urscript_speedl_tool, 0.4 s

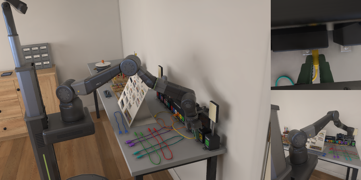R 290 771 1186, 21 98 6, 27 0 -96, 11. Base. Camera 1619, -3 37 93, 100 7 0

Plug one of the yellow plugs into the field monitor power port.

speedl(in_tool([0.009, 0.001, 0.002, 0.00, 0.00, 0.00]), a=5)
rq_move(255)
set_base([0.000, 0.000, 0.000])
